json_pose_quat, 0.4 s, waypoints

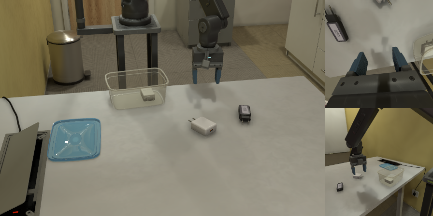R 445 189 116, 0 0 -100, -12 -99 0, 64. Camera 1662 -155 721, -86 14 -50, 16 99 0
{"arm": {"position": [0.445, 0.189, 0.116], "rotation": [0.002, 0.998, -0.062, -0.001], "gripper": 0.064}}

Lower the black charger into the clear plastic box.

{"arm": {"position": [0.515, 0.308, 0.071], "rotation": [-0.001, 0.991, -0.131, 0.001]}}
